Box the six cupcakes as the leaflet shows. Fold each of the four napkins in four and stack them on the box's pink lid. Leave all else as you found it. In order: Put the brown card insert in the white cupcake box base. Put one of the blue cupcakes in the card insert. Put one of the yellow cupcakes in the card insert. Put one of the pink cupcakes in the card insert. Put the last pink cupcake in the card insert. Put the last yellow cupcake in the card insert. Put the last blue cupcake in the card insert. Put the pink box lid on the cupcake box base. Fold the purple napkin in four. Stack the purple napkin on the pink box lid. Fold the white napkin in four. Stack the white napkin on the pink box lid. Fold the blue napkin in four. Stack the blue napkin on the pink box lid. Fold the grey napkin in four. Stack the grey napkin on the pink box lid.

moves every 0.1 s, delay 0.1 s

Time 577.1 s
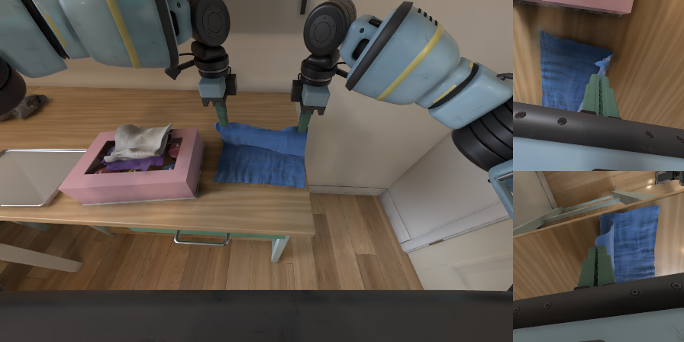C552 R530577344500600500492500400002e588539295 L476575348500600500505500600002e422516294 E500552

R500499504 L500499505
hold
hold
hold
hold
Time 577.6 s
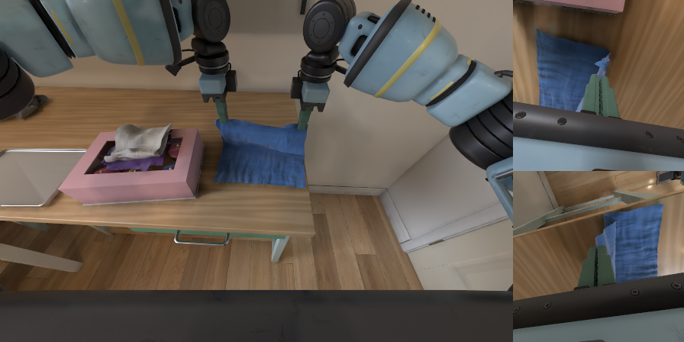C552 R530576345500600501492501400002e588538295 L476574350500600500505500600002e423516295 E500552

R500500501
hold
hold
hold
hold
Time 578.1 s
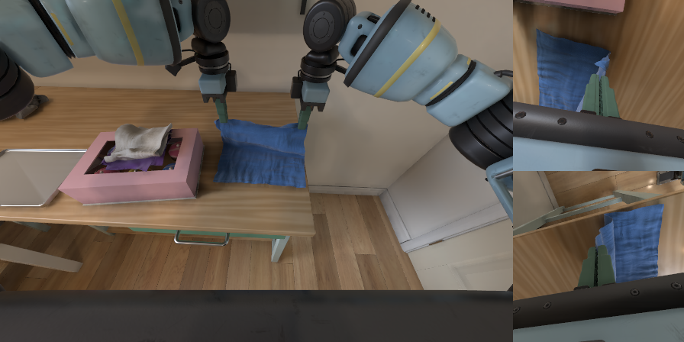C552 R531576345500600501492501400002e588538295 L476574350500600500505500600002e423516295 E500552

hold
hold
hold
hold
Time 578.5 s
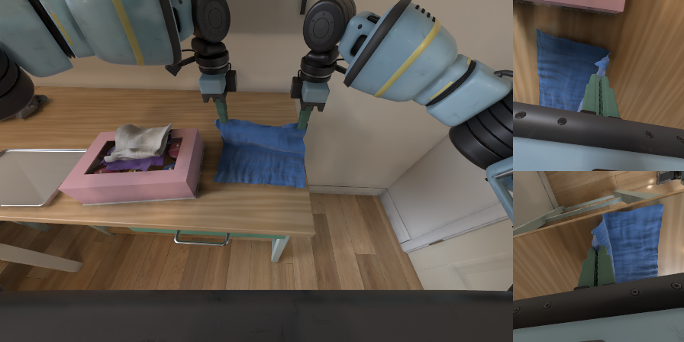C552 R530576345500600501492501400002e588538296 L476574350500600500505500600002e423516295 E500552

hold
R500501501 L500500501
R500502502 L499501502
R500504504 L499503504
R501506505 L498503505
R501508507499499500500 L498500502501501500500
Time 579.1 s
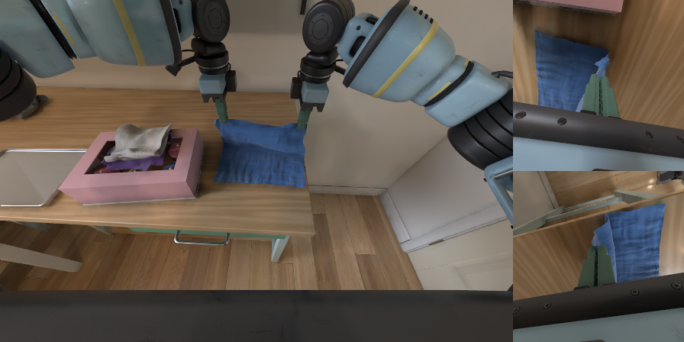C552 R531577346500600501492501400002e587539296 L476575351500600500505500600002e423517295 E500552

R501509508 L498497499502501500500
R500508507 L499496495504500500500
R500506506 L499497493505500500500
R501502501501500500500 L499501492505500500500
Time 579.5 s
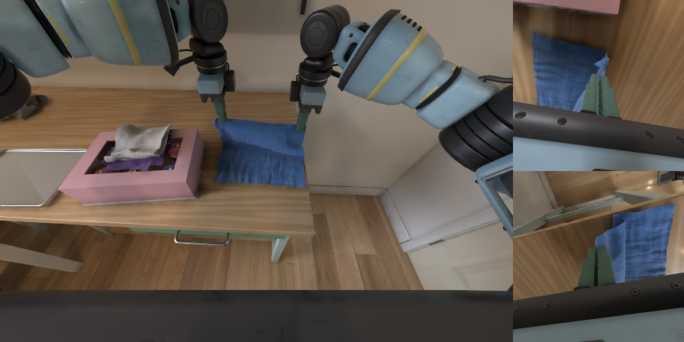C552 R531581349500600499493499400002e585540296 L475574350500600504506496600002e420515294 E500552

R500498496502500500500 L499505492505500501500
R500495493502500500500 L500507492505500501500
R500494492502500500500 L500507493506500500500
R500497491503501500500 L500507493506500499500
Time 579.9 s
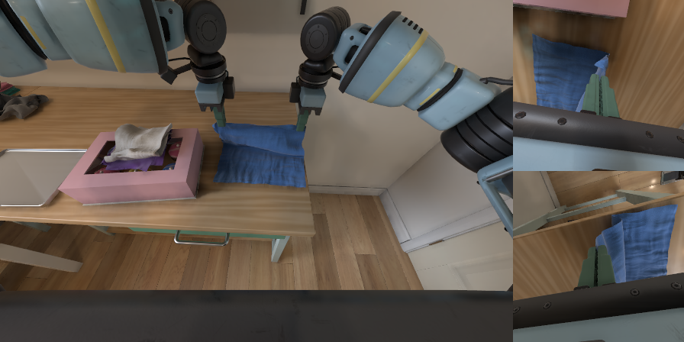C552 R531580347500600502493502400002e588540296 L475576346499599512506488599002e415514292 E500552

R500501492505500500500 L500507492505500500500e491495495
R499504492506500500500e512500496 L500507492505500500500e494494496
R500506492506500500500 L500507493505500500500
R500507492506500500500 L499507493505500500500
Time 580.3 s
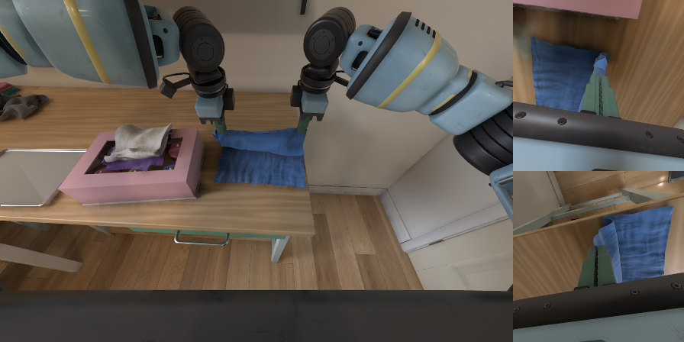C552 R531581344500600510493510401002e593541294 L475579343500598520506480598002e411512290 E500552

R500508492506500500500 L499507492505500500500
R500507492506500500500 L500507492506500500500
R500507493506500500500 L500507492506500500500
R500507493506500500500 L500507493505499500500
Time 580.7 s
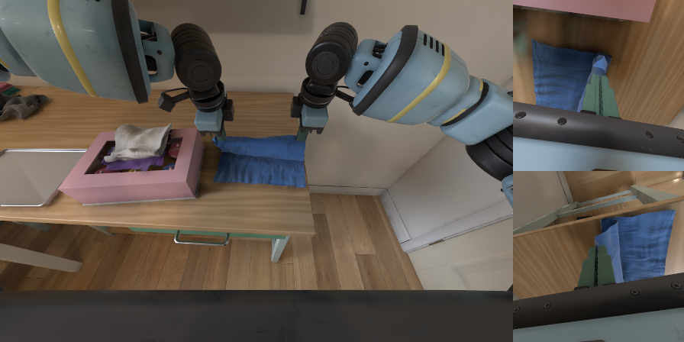C552 R531584340500598520493520402002e597543292 L475583339500596529506471596002e409511289 E500552

R500507492506500500500 L500507493505500500500
R500508492506500500500 L499507493505500500500
R500508492506500500500 L499507493505500500500
R500507492506500500500 L499508493505500501500
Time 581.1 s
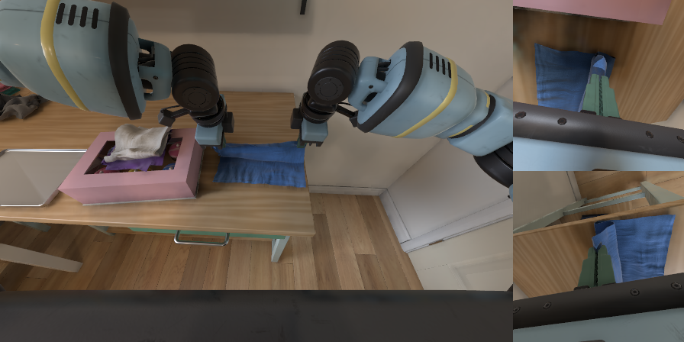C552 R531587337500596528493528404002e601545290 L474586336500594535505465593002e407511288 E500552

R499507493506500500500 L500508492505500500500
R500507493506500500500 L500507492505500500500e500498499
R500507492506500500500 L500507493505500500500e501497499
R500507492506500500500 L500507493505500500500
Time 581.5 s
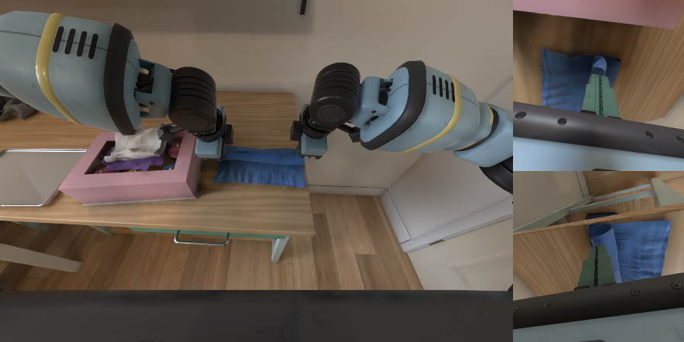C552 R531590333500593537493537407002e604547288 L474589333500591542506458590002e407510288 E500552

R500508492506500500500 L500508492505500500500
R500507492507500500500 L499508493505500500500
R499507492507500500500 L500507493505500500500
R499507493506500500500 L500507492505500500500
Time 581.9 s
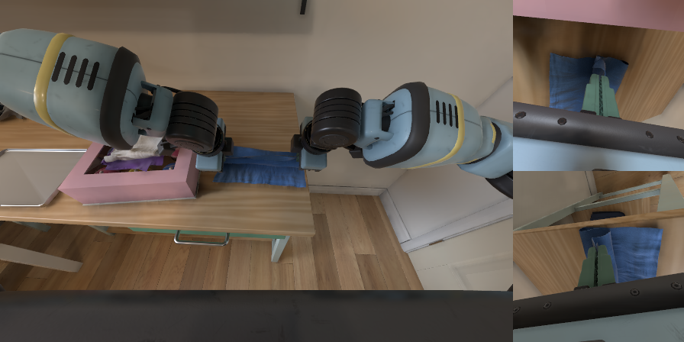C552 R530594329500588548493547412002e606550287 L474593329500587550506450587002e407511288 E500552

R500507493506500500500e502502498 L500508492505500500500
R500507492506500500500 L499507492505500500500
R500506491506500500500 L500506492505500500500
R500505490505500500500 L500506491504500500500
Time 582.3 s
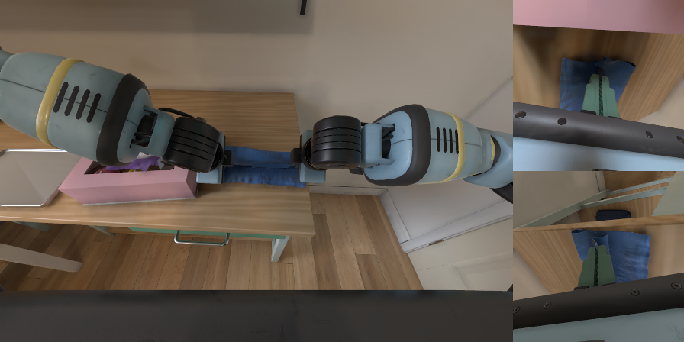C552 R530596326500584554493554416002e607551286 L474595326501583555506445583002e407513289 E500552

R500504490505500500500 L500505491504500500500
R500504490504500500500 L499505491504499501500
R500503490504500500500 L499505490504500500500e506501502
R500502491504500500500 L500504491504500500500e505500502
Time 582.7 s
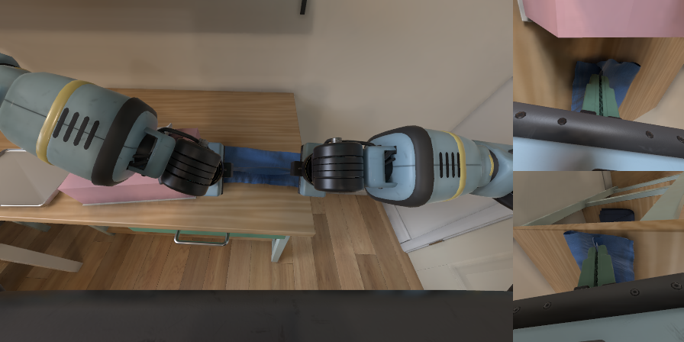C552 R530598322500580560493560420002e608554285 L474598322500580560505440580002e409514290 E500552

R499502492503500500500 L501502493504500500500
R500502494502500499500 L500503495
R500501497 L499502497501500500500
R499501499501500500500
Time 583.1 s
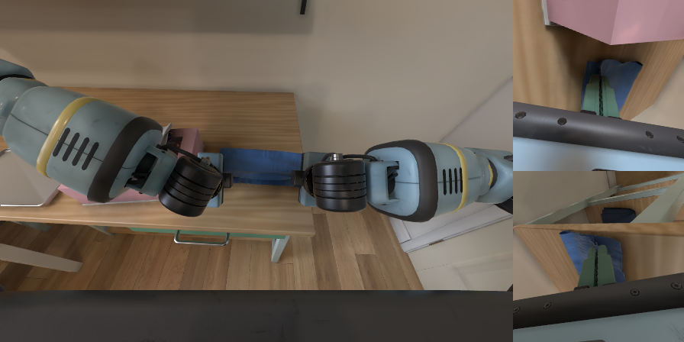C552 R530599319500577564494563423002e607555285 L474599319500577564506436577002e410515291 E500552

hold
hold
hold
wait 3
R501500500500500500522 L500500500500500500522
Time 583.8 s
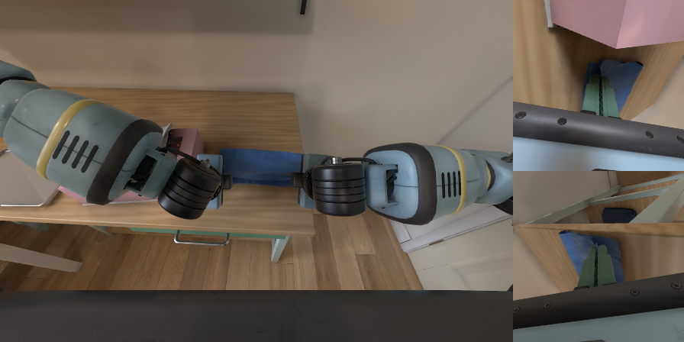C552 R530599319500577564493564423002e607555285 L474599318500577564506436577002e410515291 E500552

R500498499 L500499499
R500497498 L500497498
R500496496 L500496496
R500495495 L500495496
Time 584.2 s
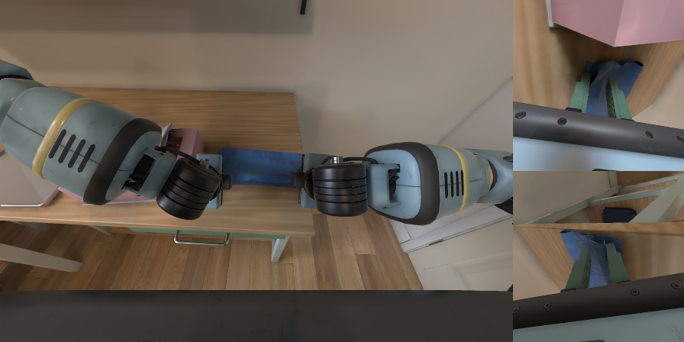C552 R530598318500577564493564423024e607554285 L474598317500577564506436577024e410514290 E500552

R500495494 L500495495
R500496494 L500496494
R500497493 L501497493
R500498493 L501497492
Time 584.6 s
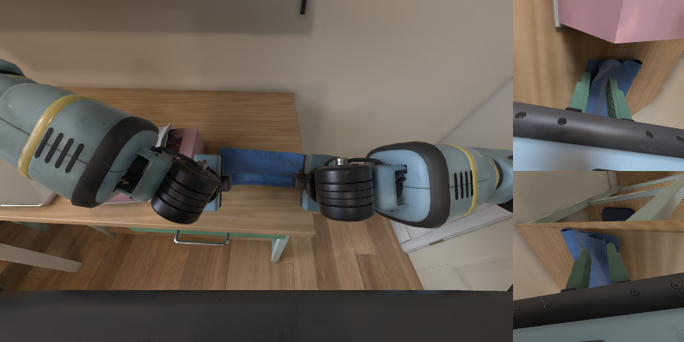C552 R530596315500577564493564423024e607554285 L474596315500577564506436577024e409513290 E500552

R500498493 L500497493
R500497493 L500497493
R500495494 L500496494
R500495494 L500495494
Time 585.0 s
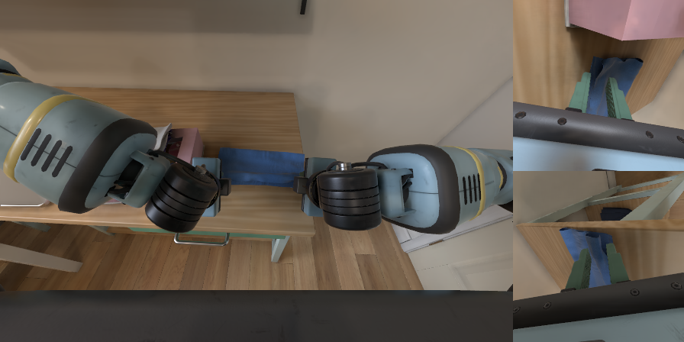C552 R530594312500577564493564423024e607553286 L474594312500577564506436577024e410512290 E500552

R500495495e498495501 L500494495
R500494495e498492502 L500494495
R500494495e498496501 L500495495
R500495495e499498501 L500495495
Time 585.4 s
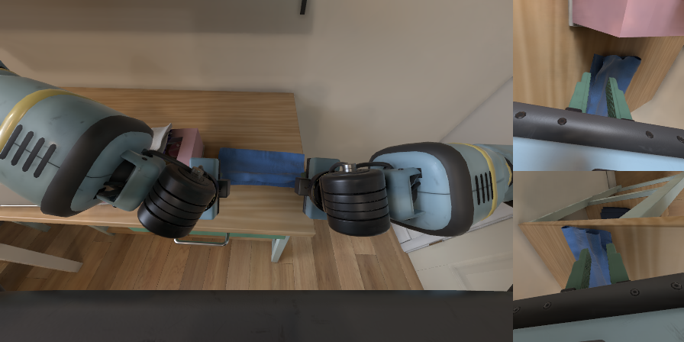C552 R530592310500577564493564423024e606552286 L474592310500577564506436577024e410510289 E500552

R500495497 L500495496
R500497497 L500497497
hold
hold
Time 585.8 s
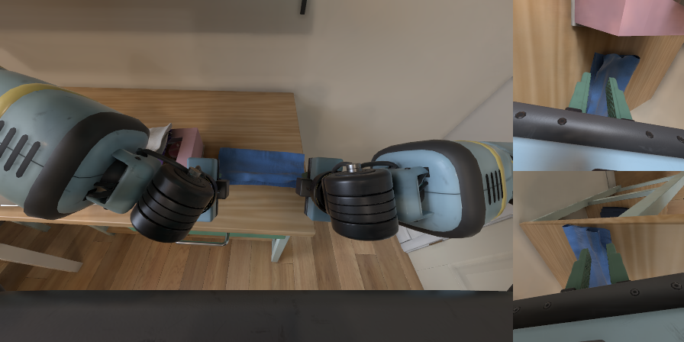C552 R530590309500577564493564423024e606551287 L474590308500577564506436577024e409509288 E500552

hold
R500499500499501501500 L500499501499501500500
R499497500498503502500 L500497502498502501500
R499495500496504505500 L501494504496503502500
R499493499494506507500 L501492505494505503500
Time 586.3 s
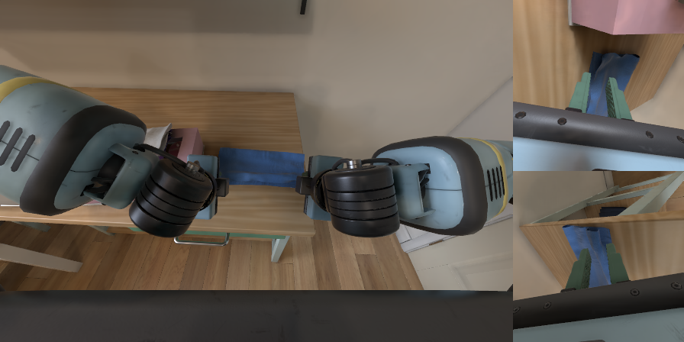C552 R530589309499579561488561422024e606550286 L474589309501579561509439579024e408508287 E500552

R499491499493507508500 L501489507492507504500e488493492
R497489499492508509500 L500488507491507504500e486500494
R497489499491509509500 L500488507491507504500e489501495
R497490499491509509500 L500489508491508505500
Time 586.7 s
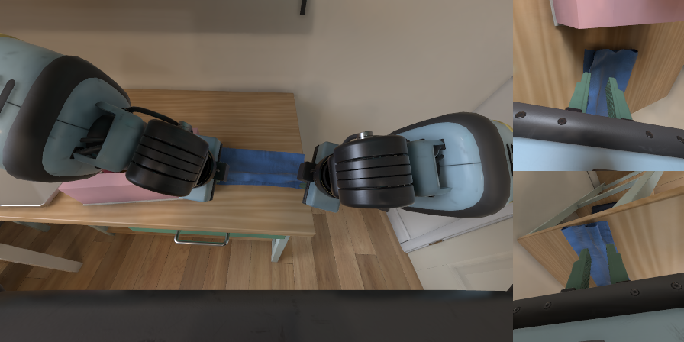C552 R529585308496585552471549418024e607550286 L474584312502586551521450584024e403506284 E500552

R496491499491508510500 L502489508491508504500
R495492500492508510500 L503489508491508504500
R494493501493509508500 L503491508491508504500
R494493501493511507540 L503493509491508504540
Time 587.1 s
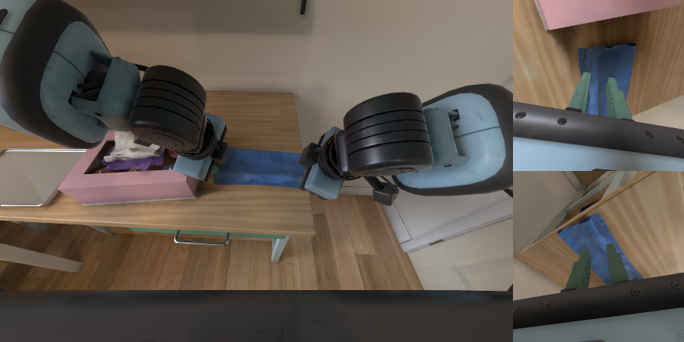C552 R527581308490590542454533418024e607550286 L475580316501592538534463587024e403505283 E500552

R494495501494512506540 L504494509492510503540
R494496502496512505532 L505495509493513501534
R493497502497513504500 L506496509493514500500
R492497503497513503500e490490506 L506497509493513500500e503504503
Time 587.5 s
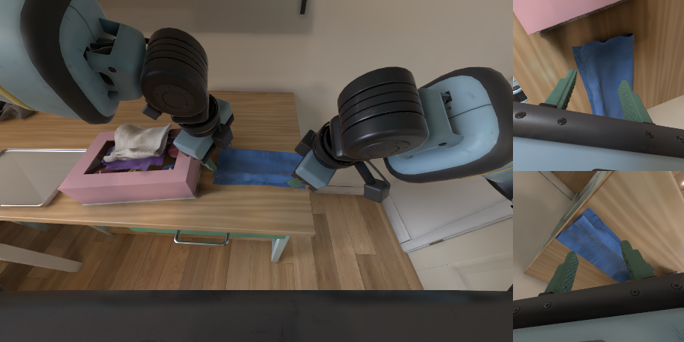C552 R524579309490592538437523426066e603550288 L477577320505596527550475583066e403507285 E500552

R491498503496513504500e493484505 L507498509493513500500
R491498503496513504500e490490506 L508498509493514500500
R491499503497513504500e489498506 L508499510493514500500
R491500503497512504500e489500505 L507499510493514500500
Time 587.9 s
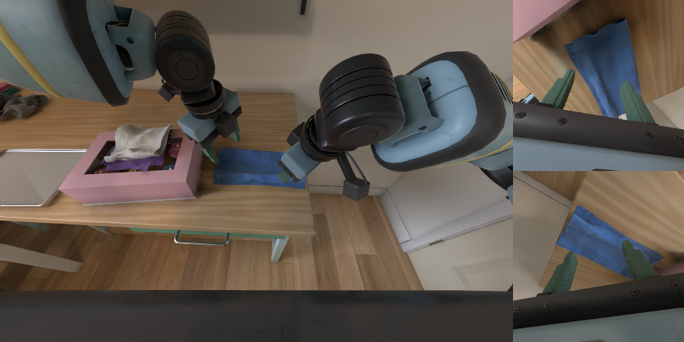C552 R520578310492594534422516439066e599546291 L481576324508599515566484573066e406510287 E500552

R491498503496512504500e491493504 L507498510493514500500
R491499502496513504500e491488504 L508500509493514500500
R491499503497513504500e491491504 L508500509493513500500
R491500504497513504500 L507499510493513500500
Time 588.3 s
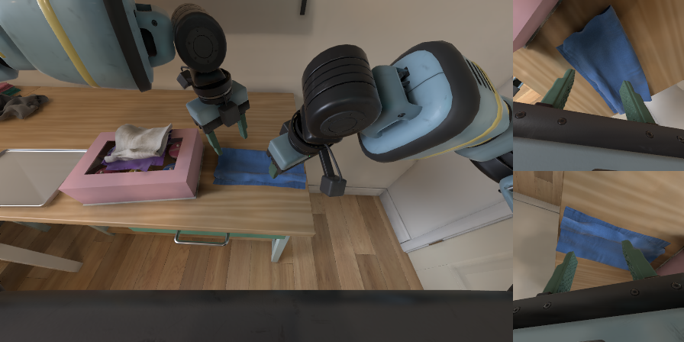C552 R516578312493595531411508455066e595543293 L484576329510599502580491559066e412515291 E500552

R491500503496513504500 L507499510494514500500
R492501503496512504500 L507500509493514500500
R492502504497511503500 L507500508493514500500
R492502504498511502500 L508501508493513500500
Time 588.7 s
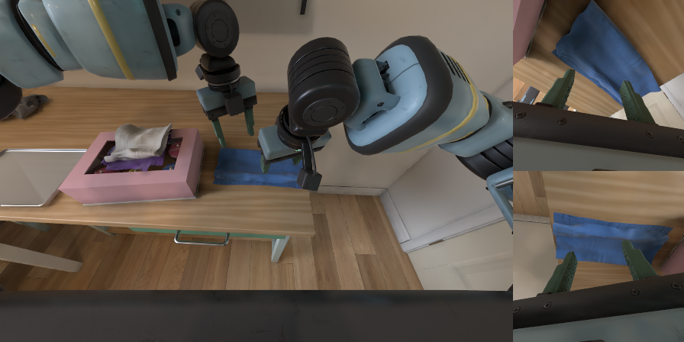C552 R512579313494596527404501473066e591544294 L487576333509599489591497542066e419519295 E500552

R491502504499509501500 L508501507493513500500
R492503505500507501500 L508503506493514500500
R490505507501508501500 L512506507495514500500
R488507508501510500500 L516509508496514500500
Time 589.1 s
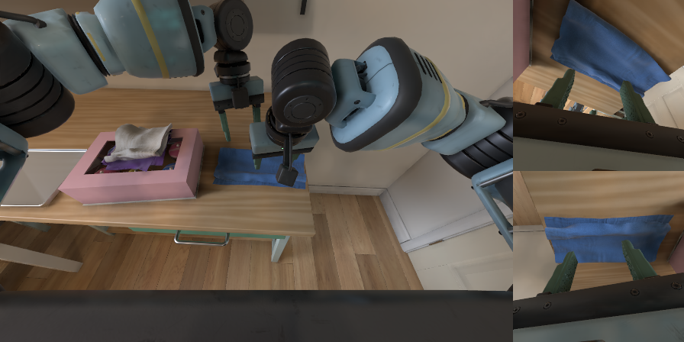C552 R508580315496596528401500486066e586544296 L491577336505597477597500522066e431524298 E500552

R487508509501511500500 L517512506496515500500
R488509509502510500500 L518514504496515499500
R489508509502509500500 L517515502497513499500
R490507507501508500500 L515513501498511500500
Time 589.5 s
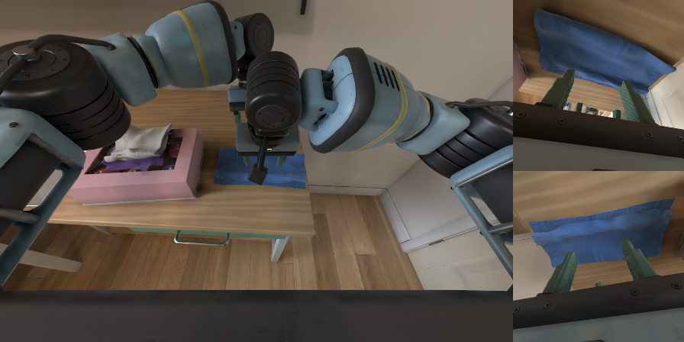C552 R503584319501595530400500501066e578546298 L499583338500596471600500501066e446530298 E500552

R493505505500506500500 L510508501499508500500
R496503503500504500500 L506505500499504500500
L502502500499502500500
L501501500
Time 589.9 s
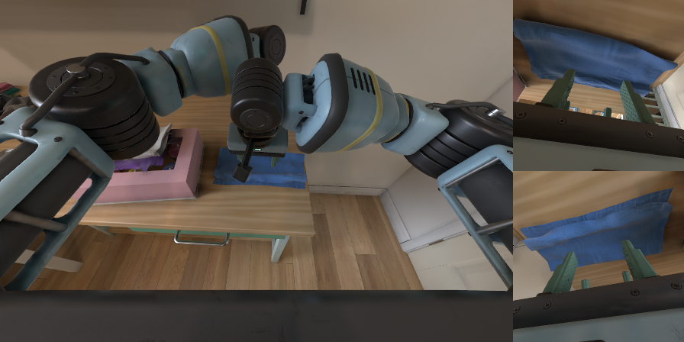C552 R501585321503595530400500508066e575546298 L502585338497595469600500492066e453533298 E500552

hold
hold
R500503501 L500503500
R500507501 L500507500e498499499
R500511501501500500500 L500511500
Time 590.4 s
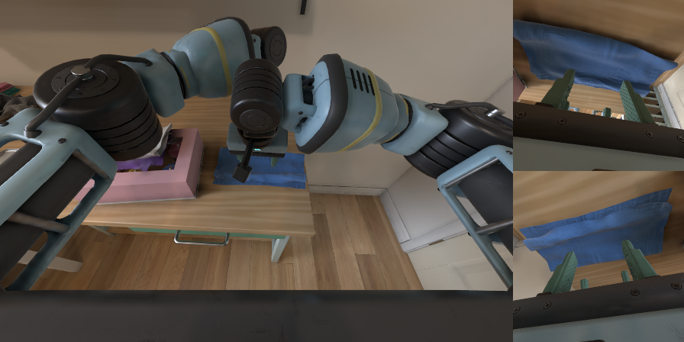C552 R501586321503595530400500508066e575547298 L502586338498595469600500492066e453533298 E500552

R500514502e504505499 L500513500
R500515502e503505499 L500515500
R500515502e502507499 L499515500
R500515502e502508499 L500516499501499500500
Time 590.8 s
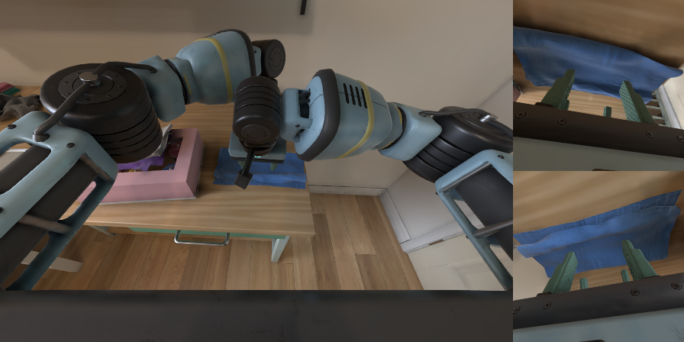C552 R501592322503595531400500508066e576550298 L502592338497595469600500492066e453536298 E500552

R500514502e502507499 L500514499
R500512501 L500512500
R500509501 L500508500
L500504499
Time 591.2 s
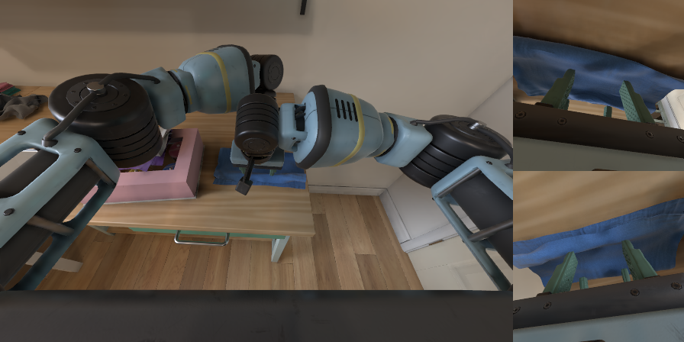C552 R501598322503595531400500508066e576553298 L502598338498595470600500493066e452538298 E500552

R500501500500500501500 L500501500
hold
hold
hold
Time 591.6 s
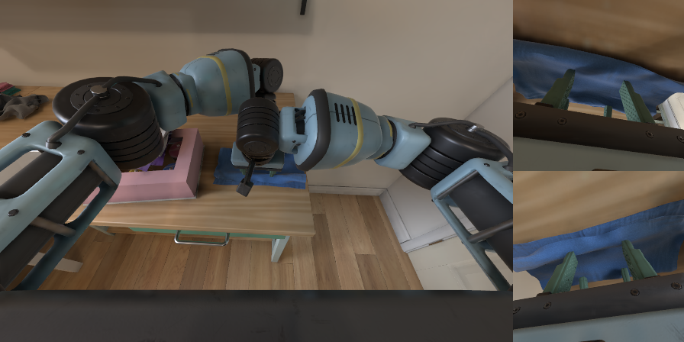C552 R501599323502595531400499508066e576553298 L502599338498595470600500493066e452539298 E500552

R500501500 L500501500
R500502500 L500502500
R501503500 L500503500
R500503500 L500503500
R500503500 L500503500
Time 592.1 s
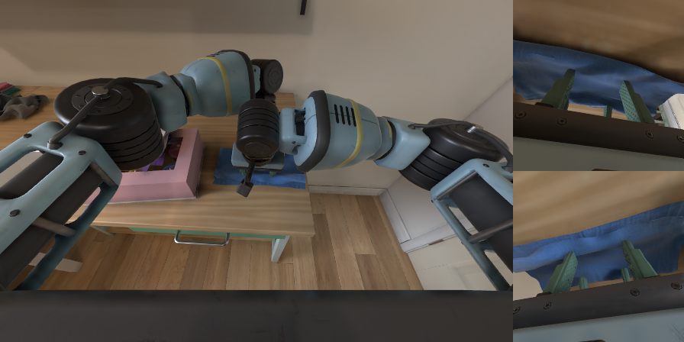C552 R501600323502595531400499508066e577554298 L502599338498595470600500493066e452539298 E500552

R500503500 L500503500
R500503500 L500504500
R500503500 L500504500
R500503501 L500503500
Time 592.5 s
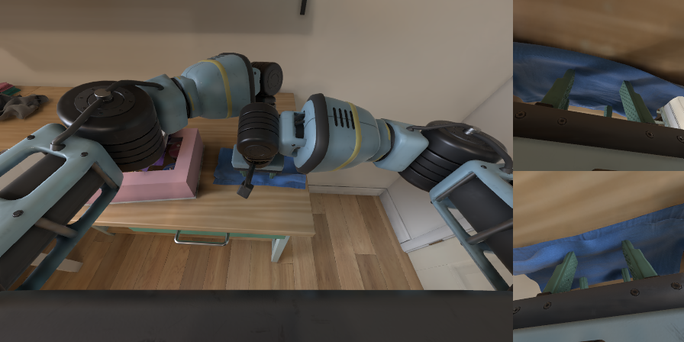C552 R501601322502595531400499508066e577554297 L502601338498595470600500493066e452540298 E500552

R500503501 L500503500
R500504500
hold
hold
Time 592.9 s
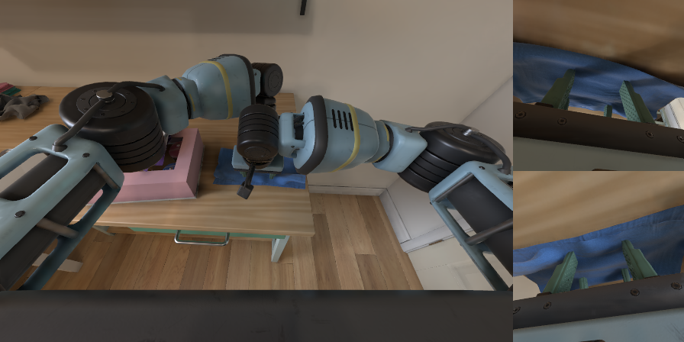C552 R501601323502595531400500508066e576555298 L502601338497595470600501493066e452540299 E500552

R500504500500500500492 L500504500499500499490
R500503500 L500503500499500499490
L501503500500500499490
R499503501500500501503 L501503500500500499504
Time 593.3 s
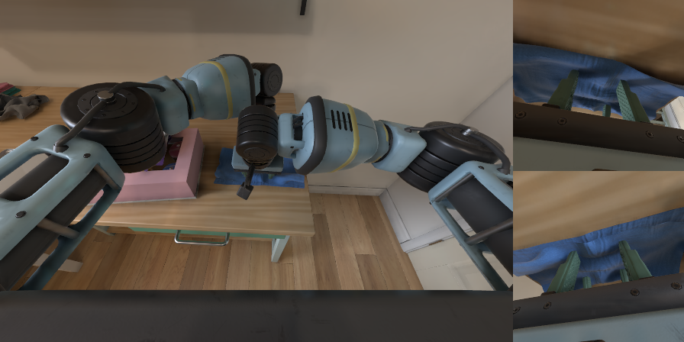C552 R501601323503595532400500508058e576554298 L502601338497595470600500493051e452540299 E500552

hold
hold
R500503500
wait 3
R500504500
hold
hold
R500503500
hold
hold
R500504500
hold
hold
R500503500
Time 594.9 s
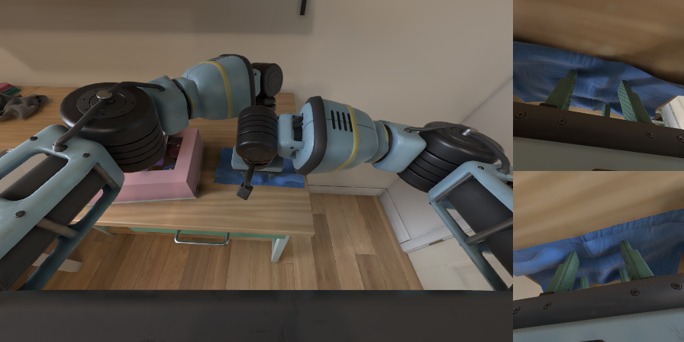C552 R501601323503595532400500508061e576555298 L502601338498595470600500493060e452540299 E500552

hold
hold
R500504500
hold
hold
R500503500
hold
hold
R500504500
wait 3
R500503500
L499504501
hold
R500504500
L499503500
hold
hold
R500503500
hold
hold
R500504500
L500504501
